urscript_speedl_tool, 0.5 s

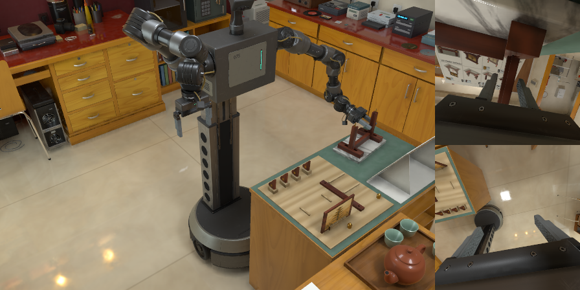R -107 788 1182, 0 100 0, -82 0 -58, 110. L 798 1237 1827, 65 25 -71, 74 0 67, 42. Base. Camera 1332, -2 59 81, 100 3 0

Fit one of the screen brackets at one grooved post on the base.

speedl(in_tool([0.000, 0.000, 0.000, 0.00, 0.00, 0.00]), a=5) # right
rq_move(0) # right
speedl(in_tool([-0.016, 0.002, -0.056, 0.00, 0.00, 0.00]), a=5) # left
rq_move(157) # left
set_base([0.000, 0.000, 0.000])
